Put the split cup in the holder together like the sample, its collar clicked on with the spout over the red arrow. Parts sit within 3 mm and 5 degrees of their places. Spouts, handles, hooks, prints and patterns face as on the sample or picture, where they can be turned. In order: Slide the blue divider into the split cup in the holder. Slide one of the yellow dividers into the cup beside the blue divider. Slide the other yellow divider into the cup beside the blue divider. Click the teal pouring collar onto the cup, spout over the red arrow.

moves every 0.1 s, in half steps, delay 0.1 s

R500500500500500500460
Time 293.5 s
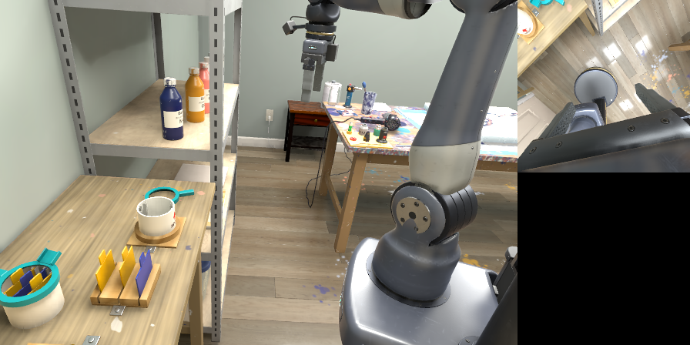C529 R537556450500600500537500593110e583492379

R493504491500504500460
R478512478500510500460
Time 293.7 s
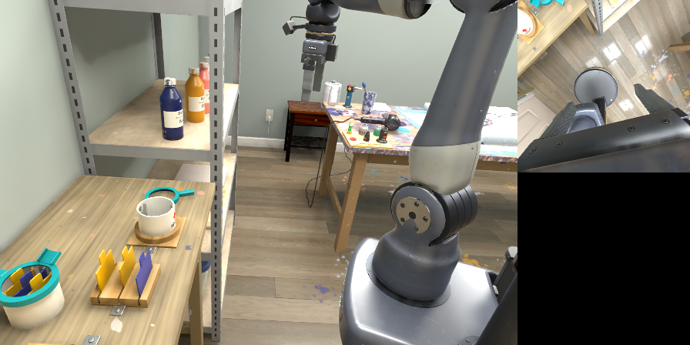C529 R537557449500600500539500592098e583492378

R459524460500516500460
R441532445500524500460
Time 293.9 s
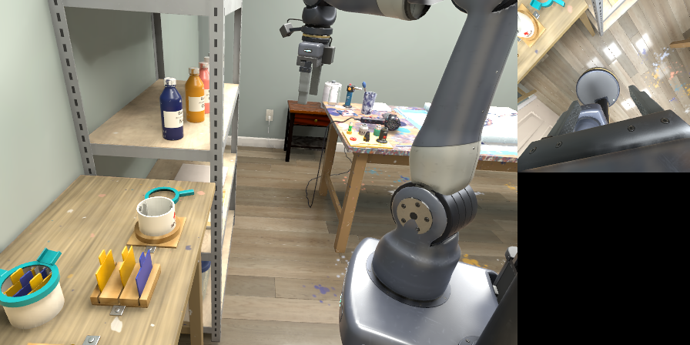C529 R532559445500600500544500590080e583492378

R431538436500528500460
R428540433500530500460
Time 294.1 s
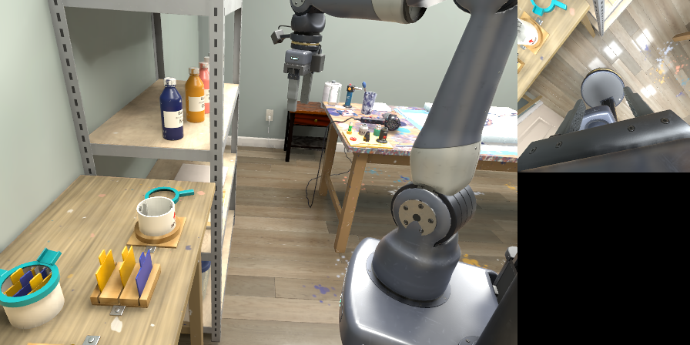C529 R525563438500600500553500585062e582492377

R426542432499530502460
R425542429499530502467
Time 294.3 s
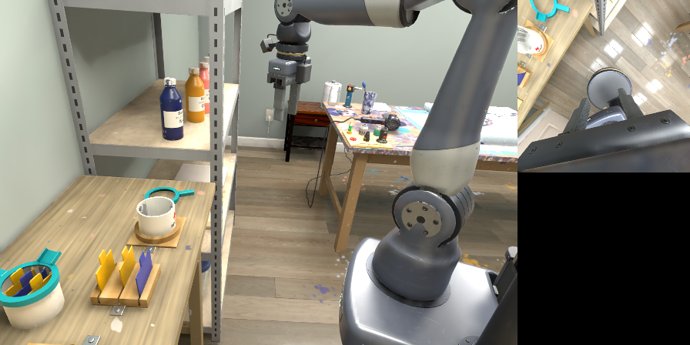C529 R517568431500600500563500578044e581492378

R425542429499530502500
R424542431499530502500
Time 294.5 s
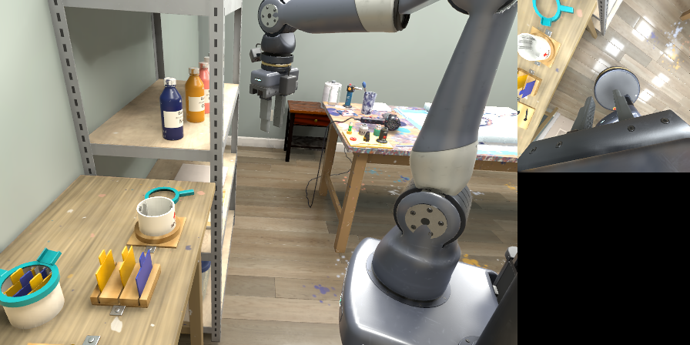C529 R509573423500600500571500570026e578492378

R425542429499530502500
R425542429500530500500
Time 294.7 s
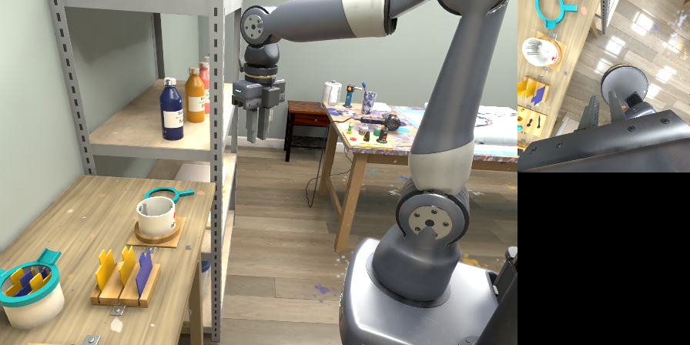C529 R501577415500600500579500562020e573493379

R426540432499530502500
R426540432499530502500
